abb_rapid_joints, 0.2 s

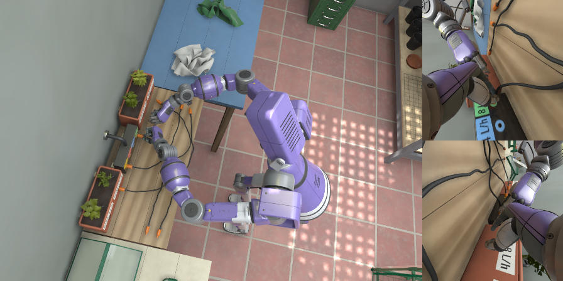R joints 83 49 -66 81 100 -28 -101, 664 -198 52, 77 0 -64, 0 100 0, 15, tips 14 25 125, 15 68 125, 6 43 74, -10 40 66. L joints 96 15 -85 74 43 -27 -31, 666 -86 56, 76 0 -65, 0 100 0, 0, tips 16 -36 125, 16 -54 126, 7 -44 69, -10 -41 61. Torso joints 397. Base. Camera 417 487 1541, -4 -39 -92, -97 -21 13
T_ROB_R: MoveAbsJ [83.3,49.2,-66.0,80.5,100.2,-27.7,-100.5], vmax, fine, tool0;
T_ROB_R: g_MoveTo 15.5;
T_ROB_R: Set_thumb [14.4,25.4,124.6];
T_ROB_R: Set_index [15.4,68.3,125.4];
T_ROB_R: Set_middle [6.3,43.4,74.0];
T_ROB_R: Set_ring [-9.9,40.5,66.0];
T_ROB_L: MoveAbsJ [96.2,15.4,-85.5,73.7,42.5,-26.9,-31.2], vmax, fine, tool0;
T_ROB_L: g_MoveTo 0.0;
T_ROB_L: Set_thumb [16.0,-36.3,124.7];
T_ROB_L: Set_index [16.1,-54.5,125.8];
T_ROB_L: Set_middle [6.6,-43.8,69.1];
T_ROB_L: Set_ring [-9.9,-40.7,60.6];
Set_torso [396.6];
Set_base [0.0,0.0,0.0];

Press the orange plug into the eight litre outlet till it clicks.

T_ROB_R: MoveAbsJ [83.3,49.1,-66.0,80.3,100.4,-27.8,-100.7], vmax, fine, tool0;
T_ROB_R: g_MoveTo 15.3;
T_ROB_R: Set_thumb [14.3,24.7,124.5];
T_ROB_R: Set_index [15.3,67.9,125.4];
T_ROB_R: Set_middle [6.2,43.5,74.2];
T_ROB_R: Set_ring [-9.9,40.7,65.3];
T_ROB_L: MoveAbsJ [96.7,15.2,-85.9,72.4,43.8,-26.0,-32.2], vmax, fine, tool0;
T_ROB_L: Set_thumb [15.7,-48.3,120.9];
T_ROB_L: Set_index [18.0,-41.6,121.0];
T_ROB_L: Set_middle [6.6,-43.8,67.0];
T_ROB_L: Set_ring [-9.9,-40.7,58.6];
